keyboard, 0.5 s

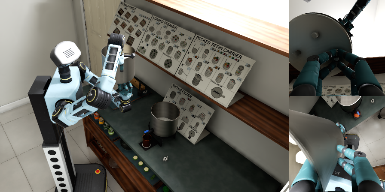R -116 704 1128, -2 95 31, 7 31 -95, 0, tips 19 -7 129, 19 7 131, -19 7 130, -19 -6 130. L -84 830 1192, 0 -100 0, 70 0 -71, 0, tips 19 7 130, 19 -7 130, -19 -8 130, -19 6 131. Base. Camera 1317, 3 62 78, 100 -5 0

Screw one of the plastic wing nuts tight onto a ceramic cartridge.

L> e64
